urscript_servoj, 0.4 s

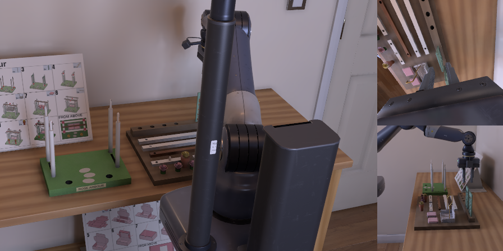R joints 15 63 37 0 80 -106, 676 -170 200, 0 0 -100, 100 1 0, 30. Torso joints 567. Base. Camera -956 584 1021, 80 -34 -49, -35 -93 8
servoj([0.2690, 1.1060, 0.6418, -0.0044, 1.3912, -1.8481])
rq_move(185)
set_torso([0.567])
set_base([0.000, 0.000, 0.0000])

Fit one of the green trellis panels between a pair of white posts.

servoj([0.2689, 1.1265, 0.6622, -0.0043, 1.3506, -1.8478])
set_base([0.000, 0.000, 0.0005])
